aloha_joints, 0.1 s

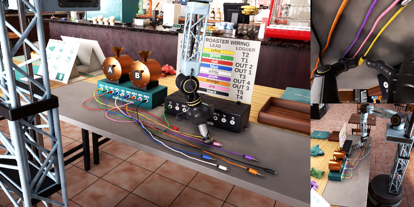R joints 30 85 -1 100 11 -29 -72, 571 -342 12, 29 -30 -91, 84 54 9, 19, tips 0 -23 158, 30 121 160, 0 20 160, -30 125 157. Torso joints 827. Base. Camera -430 -819 586, 73 57 -36, 62 -78 3
[0.522, 1.486, -0.020, 1.745, 0.198, -0.509, -1.261, 0.13, 0.000, -0.023, 0.158, 0.030, 0.121, 0.160, 0.000, 0.020, 0.160, -0.030, 0.125, 0.157, 0.827, 0.000, 0.000, 0.000]

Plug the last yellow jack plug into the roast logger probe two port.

[0.526, 1.484, -0.019, 1.746, 0.193, -0.509, -1.260, 0.13, 0.000, -0.023, 0.158, 0.030, 0.125, 0.156, 0.000, 0.020, 0.160, -0.030, 0.124, 0.157, 0.822, 0.000, 0.000, 0.000]
